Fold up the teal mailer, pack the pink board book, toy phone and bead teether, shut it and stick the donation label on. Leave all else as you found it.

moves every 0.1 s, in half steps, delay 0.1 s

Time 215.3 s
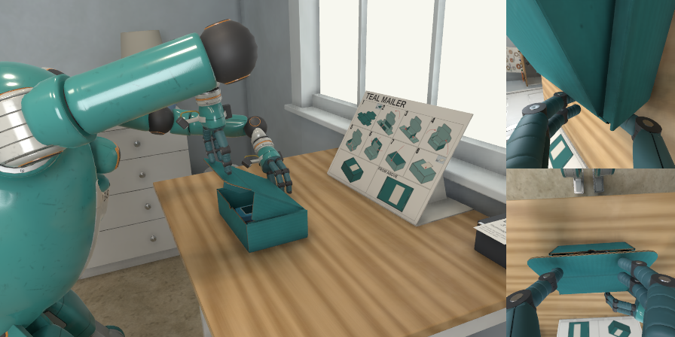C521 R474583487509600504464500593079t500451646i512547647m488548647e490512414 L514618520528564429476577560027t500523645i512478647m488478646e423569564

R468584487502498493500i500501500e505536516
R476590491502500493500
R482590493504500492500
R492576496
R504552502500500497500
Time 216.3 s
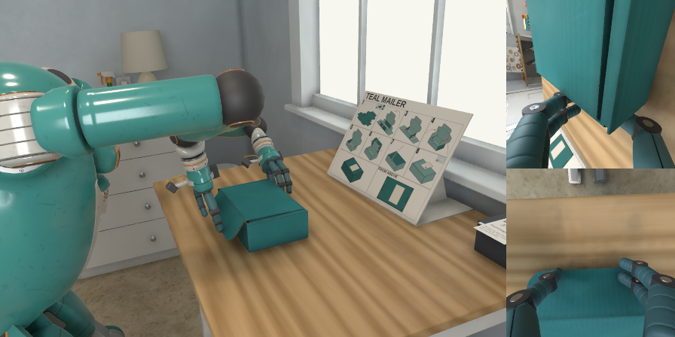C521 R466618484516598508463499593080t500451646i512548646m488548646e492531420 L514618520528564429476576560028t500523645i512478647m488478646e423569564

R484530492
R493516498m500499501
R502512499
R514506505
R523502508m500498500
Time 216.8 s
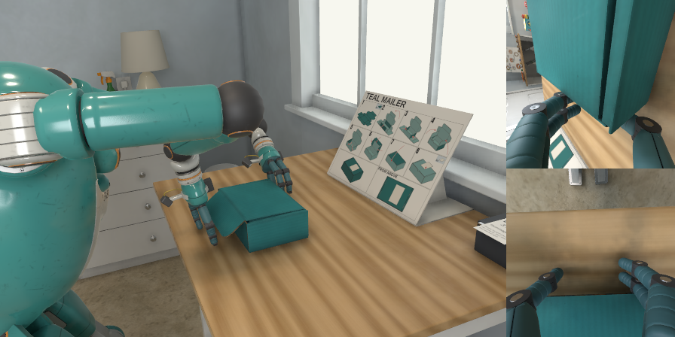C521 R463625483516598507463500593081t500451646i512548646m488549647e491536423 L514617520528564429476576560027t500523645i512478647m488478646e423569564

R533500510
R537498512498502504500m500498500
R536496511498502507500 L497500500500502500500
R530492510498504507500
R519492506
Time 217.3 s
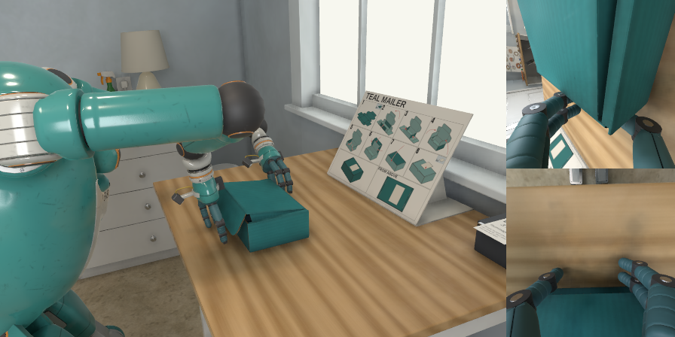C521 R469625485513599506462500593080t500451646i512548646m488548647e492535421 L514617520528564429476576560027t500523645i512478647m488478646e423569564

Rm500498499
R504498502
hold
hold
R504490502500502503500
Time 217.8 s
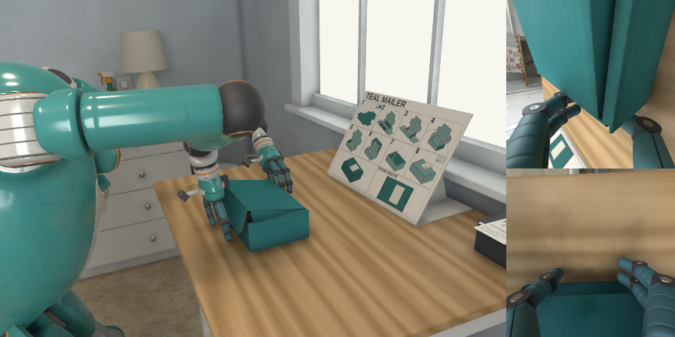C521 R471624486512599505463500593079t500451646i512548646m488547646e492535421 L514617520528564429476576560027t500523645i512478647m488478646e423569564

R504478502498500504500 Li500500499
R507466502498500504500m500501500
R507458502499502506500
R507450502499502508500e501466492 Li500499500
R507446502497502510500m500501501
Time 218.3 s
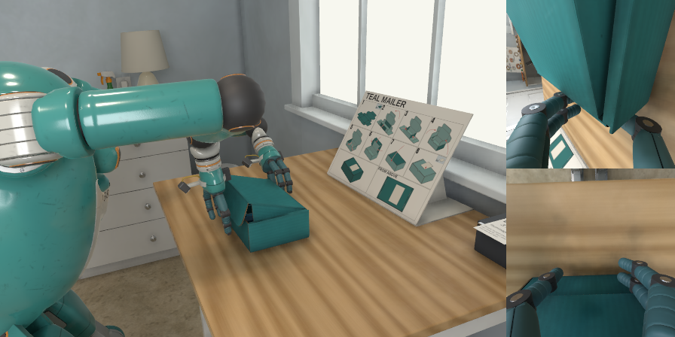C521 R472618486509600503463500593080t500451646i512548646m488547646e492532420 L514617520528564429476576560027t500523645i512479646m488478646e423569564

R511444504494502512500 L499500498
R515446506494502515500
R523456510493502518500 Li500499501
R531472512494502519500
R539486516495502516500
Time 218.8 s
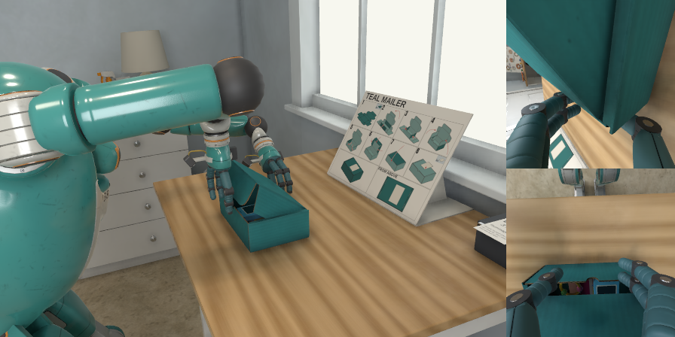C521 R474606487499600499463500593080t500451646i512548646m488548647e492525418 L514617520528564429476576560027t500523645i512478646m488478646e423569564

R535490514495502514500
R494474499500502503500
R448452481504500489500m500500499e498454481
R428434474507500482500e494434479
R430426473507502482500e490432483
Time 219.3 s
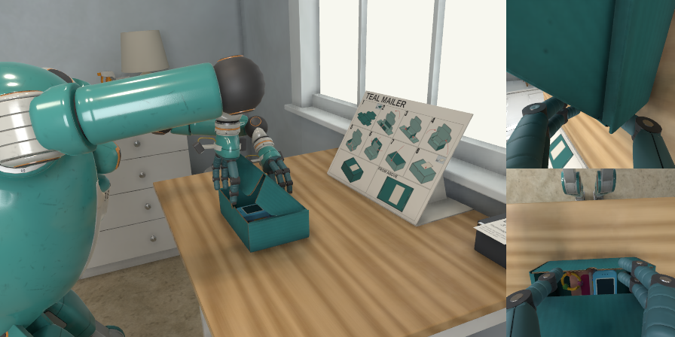C521 R475599488492600497463500593080t500451646i512548646m488548647e492523418 L514617520528564429476577560027t500523645i512478647m488478646e423569564

R451416482507502482500e486432485 Li500499500
R477412492507502482500e484436489
R501420504509516486500e486448488
R516436515516534491500e488460487 Li500499500
R525458524522554493500
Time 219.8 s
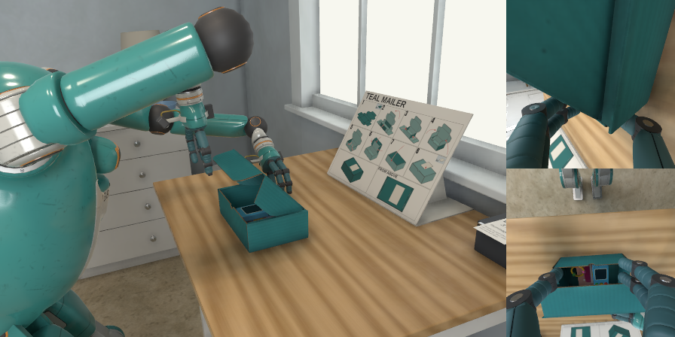C521 R465577484509600505468498595080t500451646i512548646m488548646e488506413 L514618520528564429477577560028t500523645i512477647m488478646e423569564

R526480531529570496500
R525492534532578496500
R525496534532580496500
R525502536532580496500
R527510540534580495500e494498532
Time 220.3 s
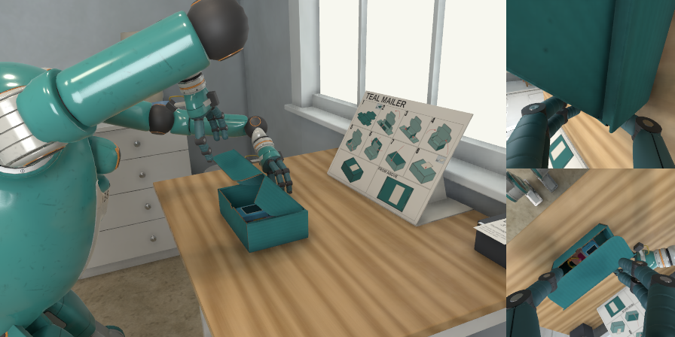C521 R472571492520596519522477595080t500451646i512548646m488548646e487502413 L514617520528564429477576560028t500523645i512477647m488478646e423569564

R528516541534580495500e494502539 Li500501500
R527514540532574496500e494508545
R515510524520546497500
R506502508509518498500
hold
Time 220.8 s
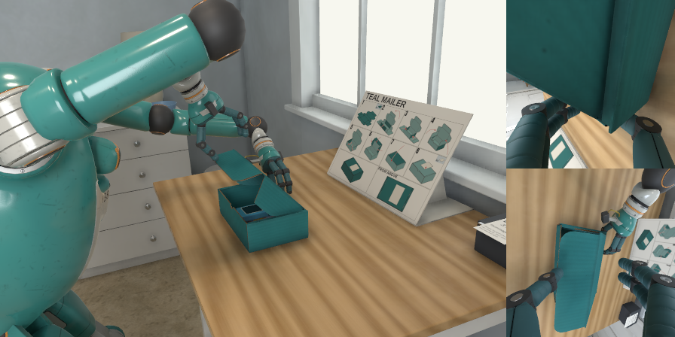C521 R479574502540588525575453547080t500451646i512548646m488548646e486503422 L514618520528564429477577560028t500523645i512477647m488478646e423569564

hold
R514516505498502501500
R524534509498506501500
R515554506498504501500
R500564500498500504500
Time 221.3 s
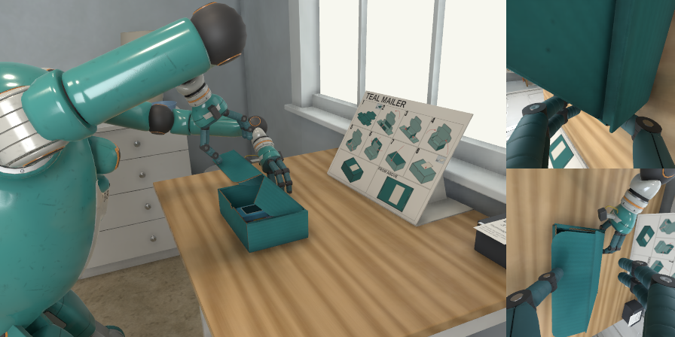C521 R482577503540589524576453545080t500451646i512548646m488548646e486506423 L514617520528564429477576560027t500523645i512478647m488478646e423569564

R504558502494500509500
R518548507490500517500
R528538511485500524500t500501499e502526513
R534530512484500529500
R530528510481500532500
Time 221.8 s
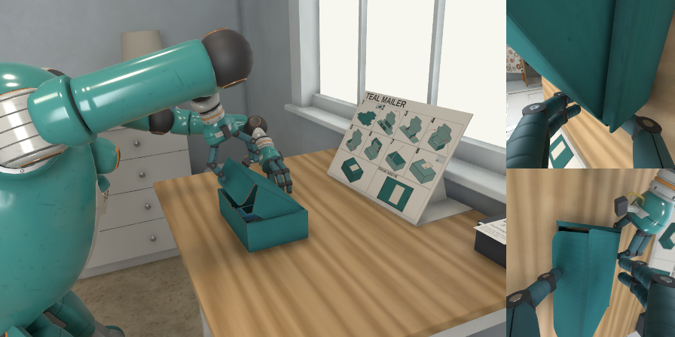C521 R485592505529594516582467547082t500449645i512548646m488548646e488515426 L514617520528564429477576560027t500523645i512478647m488478646e423569564

R522530509483500530500t500503500
R511532504486500525500t500504500
R506532501490500517500t500505501
R500528500
R496524498502498499500t500506501
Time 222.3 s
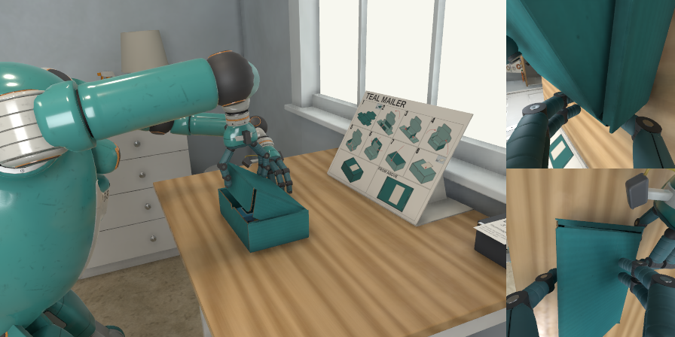C521 R489600506504600502587496549083t500448645i512548646m488548646e488525432 L514617520528564429476576560027t500523645i512478647m488478646e423569564

R493524498504500495500t500507501
R492526496 Li500499499
R495526496495500506500t500508501
R496526498490498517500m500499501 Li500499500
R499522498491498514500t500508500i500496502
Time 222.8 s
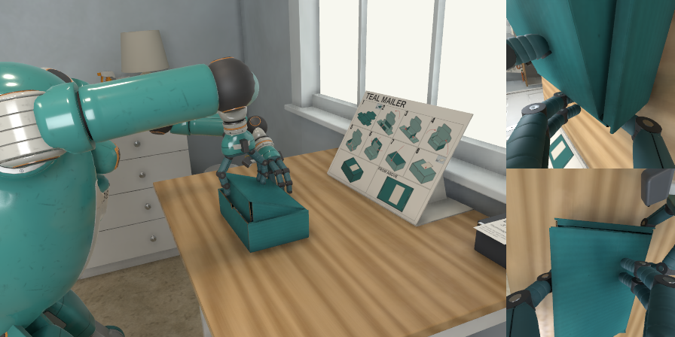C521 R487604506505600503587494549084t500448646i512551646m488549646e488527432 L514617520528564429476576560027t500523645i512478646m488478646e424569564

R499520498493498510500t500510500i500495502
Rt500509500i500493502m500494502
Rt500514500i500489501m500489501
Rt500517499i500486501m500487501
R499518498t500512500i500492501m500493501
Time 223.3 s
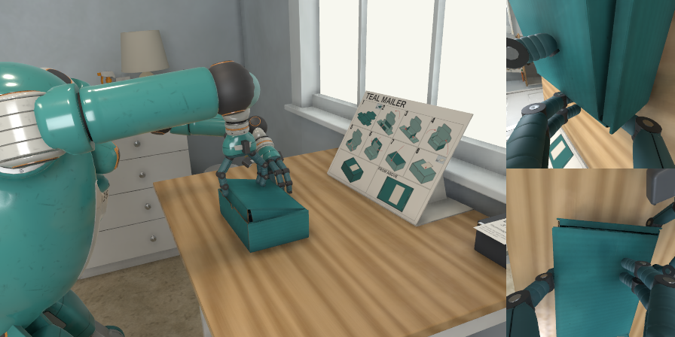C521 R487605505502600502587497549088t500446646i512551646m488550646e488528432 L514617520528564429476576560027t500523645i512478646m488478646e424569564

R496518498t500500501i500503502m500504502e496506511
R492518496t500491500i500510501m500512501
R492518496t500490500i500511501m500513501
R495510496t500492499i500510500m500512500
R495508496t500497499i500507499m500508499 Li500500501
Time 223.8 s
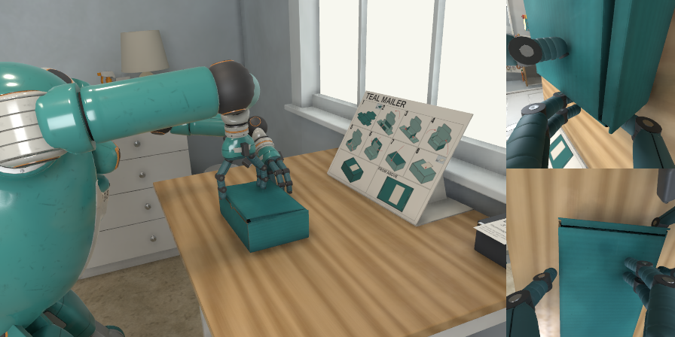C521 R485607505500600500587499550102t500439646i512559647m488559647e488528433 L514618520528564429476577560028t500523645i512478646m488478646e423569564

R493508498
R493508498t500501500 L499498506
R493508498 L501482534503500500500
R493510498497500502500m500499500 L502462566508500504500
Ri500499501m500497500 L495446584516500505500i500500499
